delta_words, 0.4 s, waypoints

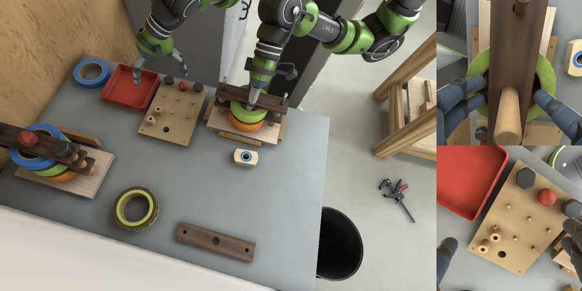R -133 566 482, -2 100 -5, 93 4 36, 120, tips 0 -69 146, 12 68 147, -12 68 147. L 131 566 423, -1 100 3, -26 3 -96, 56, tips 0 37 145, 12 -36 146, -12 -36 147. Base. Camera 1521, 5 91 42, 100 -6 0

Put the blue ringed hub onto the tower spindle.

R right 0 tipaway 0t500500500i500500500m500500500 L up 73 near 11 open 1t500501500i500499500m500499500 B500500500
